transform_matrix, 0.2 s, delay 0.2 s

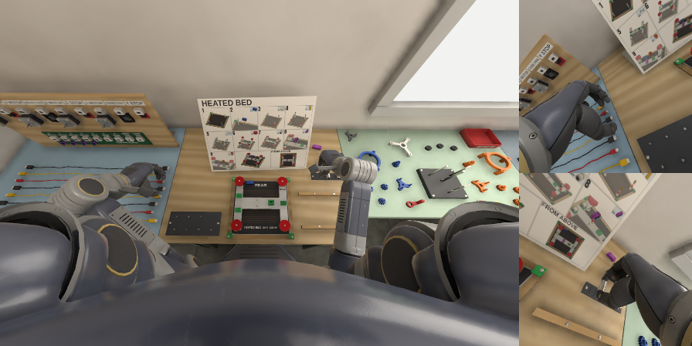R 422 -246 76, 2 -1 -100, 100 -1 2, 10, tips 15 29 124, 16 63 126, 6 45 63, -10 41 57, -22 42 51. L 324 340 151, 0 0 -100, -100 1 0, 44, tips 15 -17 124, 24 -76 126, 6 -76 125, -10 -40 66, -22 -39 60. Base. Head 0 63. Camera 95 0 685, 45 0 -89, 0 -100 0
right matrix: 0.012 1.000 0.018 0.422 1.000 -0.012 -0.007 -0.246 -0.006 0.018 -1.000 0.076; gripper: 0.010; thumb: 0.015 0.029 0.124; index: 0.016 0.063 0.126; middle: 0.006 0.045 0.063; ring: -0.010 0.041 0.057; little: -0.022 0.042 0.051
left matrix: -0.008 -1.000 0.002 0.324 -1.000 0.008 0.002 0.340 -0.002 -0.002 -1.000 0.151; gripper: 0.044; thumb: 0.015 -0.017 0.124; index: 0.024 -0.076 0.126; middle: 0.006 -0.076 0.125; ring: -0.010 -0.040 0.066; little: -0.022 -0.039 0.060
base: 0.000 0.000 0.000
head: -0.001 1.098

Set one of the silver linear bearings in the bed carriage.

right matrix: 0.012 0.999 0.033 0.397 1.000 -0.012 0.001 -0.166 0.001 0.033 -0.999 0.102; gripper: 0.000; thumb: 0.016 0.041 0.121; index: 0.017 0.051 0.122; ring: -0.010 0.043 0.056; little: -0.021 0.041 0.052
left matrix: -0.008 -1.000 0.002 0.324 -1.000 0.008 0.001 0.341 -0.001 -0.002 -1.000 0.151; gripper: 0.043; thumb: 0.015 -0.018 0.124; index: 0.024 -0.076 0.125; little: -0.021 -0.039 0.060
head: 0.000 1.096
